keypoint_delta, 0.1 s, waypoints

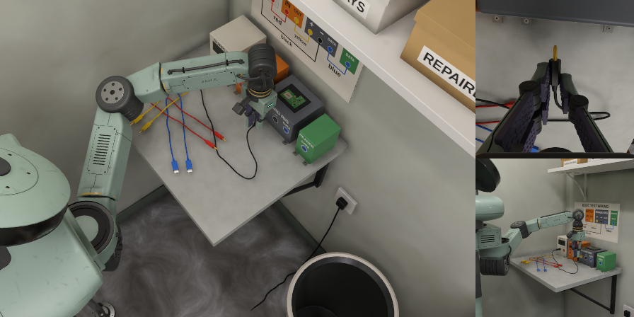R 83 1117 775, 0 100 1, 68 0 -73, 11. Base. Camera 1196, 2 86 50, 100 -3 0

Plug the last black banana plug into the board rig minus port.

R516519499508499493490499507 B500500500
